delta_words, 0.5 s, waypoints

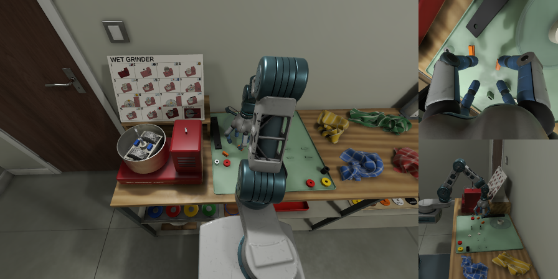R 145 684 528, -9 99 -9, 99 10 9, 64, tips 0 -41 158, 41 0 157, 0 41 157, -41 0 158. Base. Camera 775, 0 79 62, 100 0 0

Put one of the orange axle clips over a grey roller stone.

R right 15 down 22 away 4 tipnear 1 cw 7 close 1t500499500i500500500m500500500r500500500
